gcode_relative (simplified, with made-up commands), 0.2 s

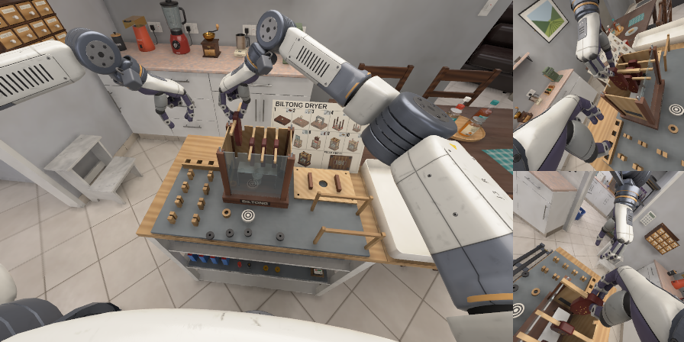R 609 122 372, 0 -1 -100, 0 100 -1, 11, tips 16 34 124, 24 60 125, 7 60 125, -10 42 56, -22 42 51. L 569 279 368, 0 0 -100, -77 64 0, 39, tips 15 -20 124, 23 -73 126, 6 -73 125, -10 -40 66, -22 -39 59. Base. Head 6 50. Camera 127 10 692, 64 7 -76, 11 -99 0

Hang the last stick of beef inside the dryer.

T1 G91 G1 X-0.2 Y0.9 Z-34.7 A0.0 B0.0 C0.0 S0.0
